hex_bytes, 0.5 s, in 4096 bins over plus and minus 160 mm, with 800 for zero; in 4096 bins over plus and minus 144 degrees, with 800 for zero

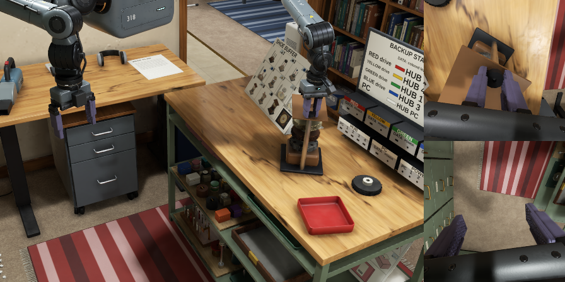R -347 705 1157, 0 100 0, 66 0 75, 94. L 373 842 1513, 0 100 0, -98 0 -21, 25. Base. Camera 1099, 2 54 84, 100 -3 0

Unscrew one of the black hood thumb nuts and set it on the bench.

8008008008008008000008007FB7FD800801471FFF800800800
